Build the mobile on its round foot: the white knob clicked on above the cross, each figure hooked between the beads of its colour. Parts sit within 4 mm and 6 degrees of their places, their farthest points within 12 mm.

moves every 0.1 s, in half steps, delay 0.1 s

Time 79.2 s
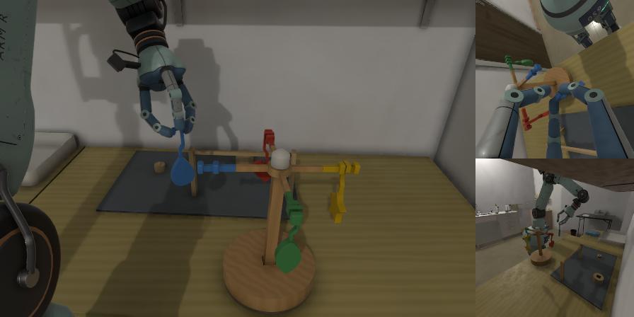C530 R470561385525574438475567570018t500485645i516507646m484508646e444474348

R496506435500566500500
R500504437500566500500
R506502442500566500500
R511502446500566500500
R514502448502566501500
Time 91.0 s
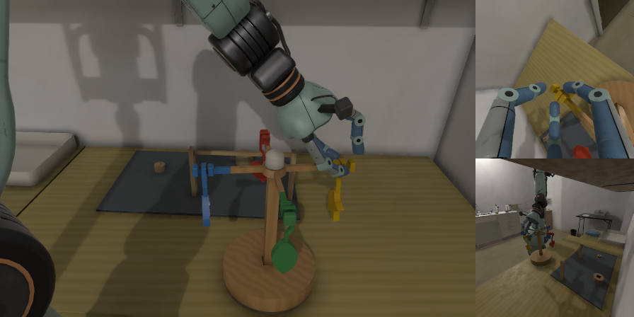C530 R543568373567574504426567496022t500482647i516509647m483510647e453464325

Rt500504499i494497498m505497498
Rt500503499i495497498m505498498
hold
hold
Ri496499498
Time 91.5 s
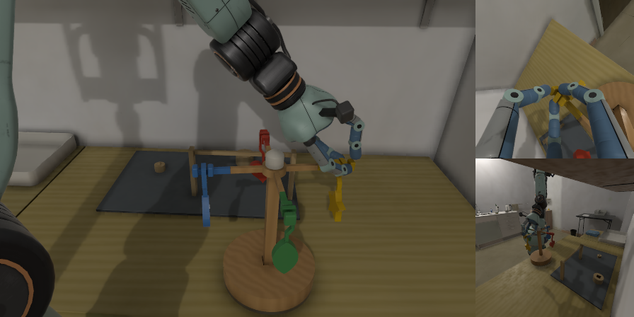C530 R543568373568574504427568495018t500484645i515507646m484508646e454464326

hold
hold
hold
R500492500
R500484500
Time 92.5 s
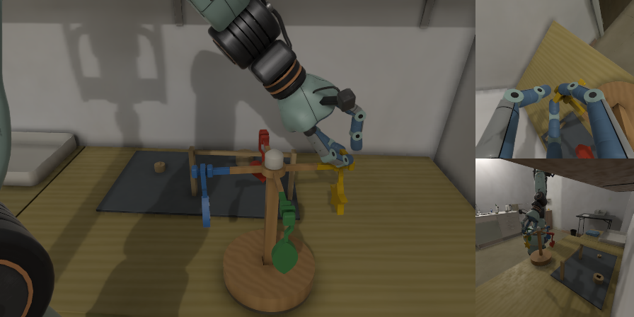C530 R543564372568574504426568495018t500484645i515507646m484508646e452463323

hold
hold
hold
hold
hold
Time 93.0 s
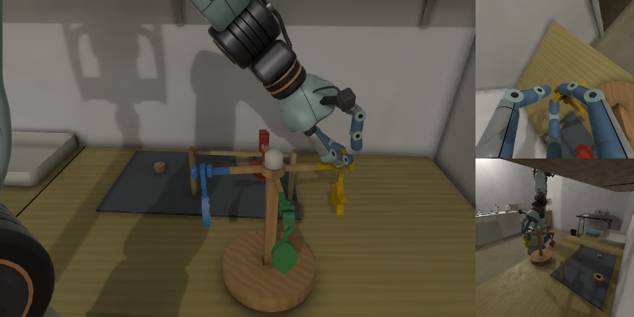C530 R543564372568574504427568495018t500484645i515507646m484508646e452463323

hold
hold
hold
hold
R503500500503504502500
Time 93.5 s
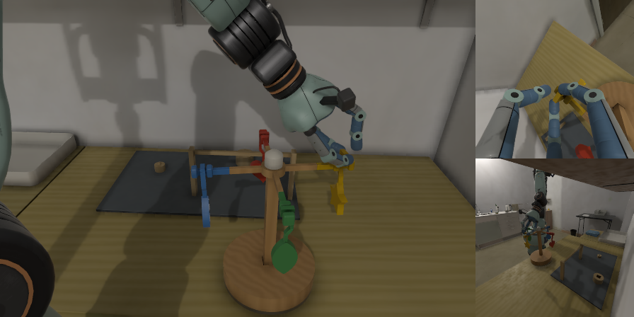C530 R543564372568574504427568495018t500484645i515507646m484508646e452463323

R504502498506506505500
R502506497
R502512497503502502500
R500516500
R499516502
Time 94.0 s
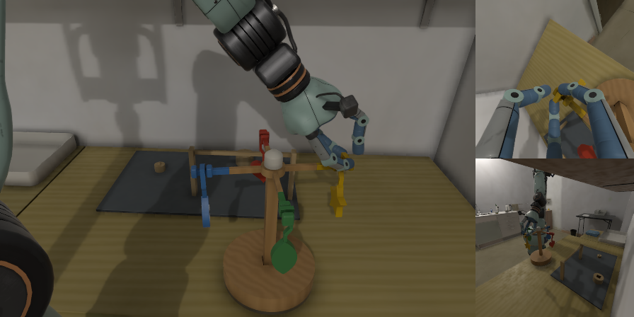C530 R544566372566575505425566500018t500484645i515507646m484508646e453464324

R502512501
R504510501
hold
hold
R500500500
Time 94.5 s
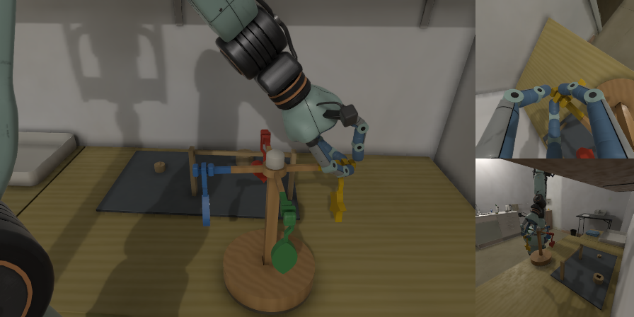C530 R544568372566575505425566500018t500484645i515507646m484508646e454464326

hold
hold
Ri496500499
Rt500497500i499502499m501500499
Rt500492501i504505500m497503500
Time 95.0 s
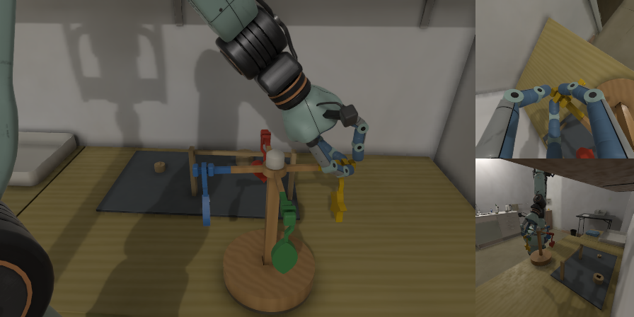C530 R544568372566575505425566500018t500484645i515507646m483508646e454464326

Rt500490501i508506500m494505500
Rt500492501i508506501m493505501
Ri505503501m495503501
hold
hold
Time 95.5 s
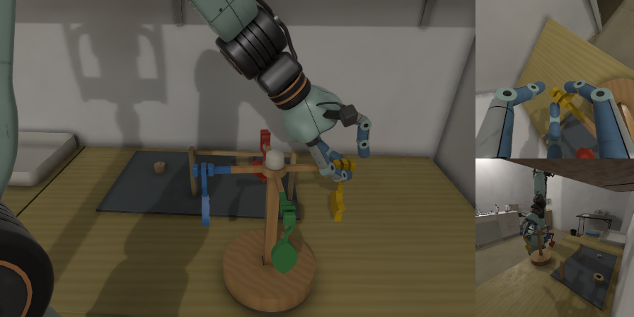C530 R544568372566575505425566500037t500473647i523513647m477513647e454464326

hold
hold
hold
R496490499
R492476501
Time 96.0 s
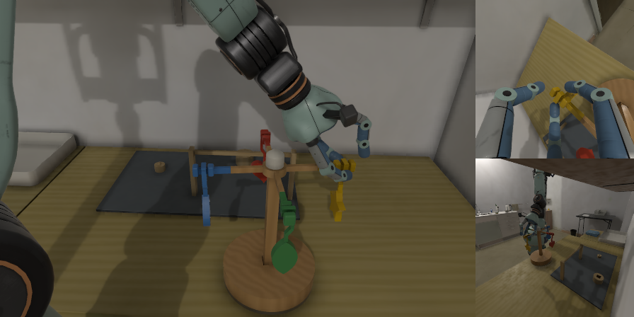C530 R544568372566575505425566500038t500473647i523513647m477513647e454464325

R484458501
R475446506499500502500t500494500i505503500m495503500
R452446524499500504500t500489500i510506500m491506500
R430450543500502507500
R416462562499500512500
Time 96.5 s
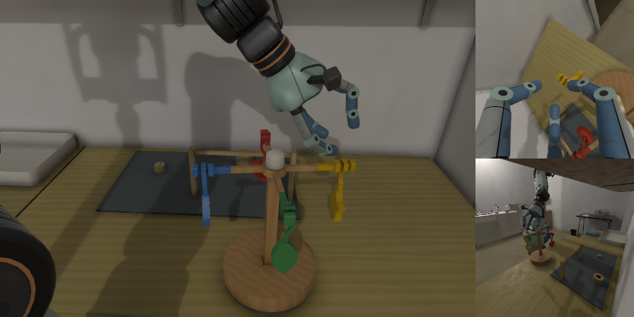C530 R533555377564577504423564500055t500464647i531518647m470518647e445462318

R408474573498500516500
R403486580498500519500
R402494581500500520500
R403498582499500522500
R405502584498500523500
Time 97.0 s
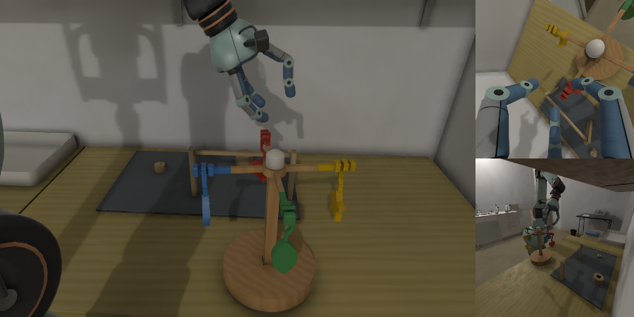C530 R507550398550586503414551500060t500462647i533519647m468519647e444463322

R405504584498500526500
R408504579499500524500
R421504568499500522500
R435504556500500520500
R457504538499500514500
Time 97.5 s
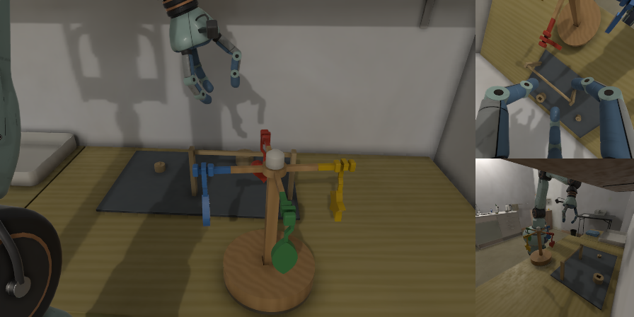C530 R484551417532595502405532499060t500462647i533519647m468519647e444467335

R475502524500500510500
R489502512
hold
hold
hold
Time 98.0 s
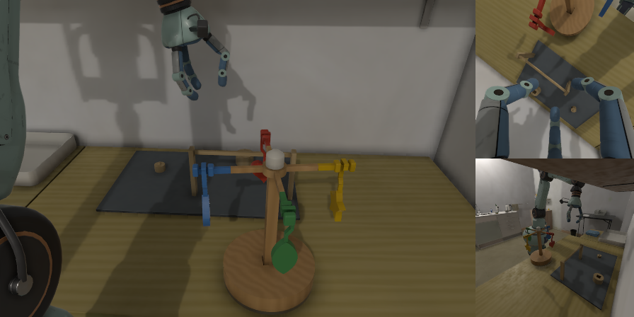C530 R480552420528596502404528499060t500462647i533519647m468519647e445468338

hold
hold
hold
hold
hold
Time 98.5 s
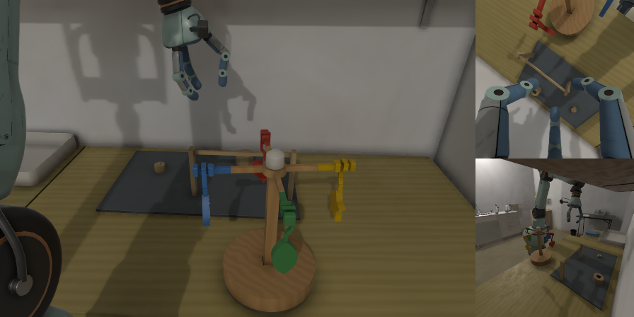C530 R480552420528596502404528499060t500462647i533519647m468519647e445468337

done
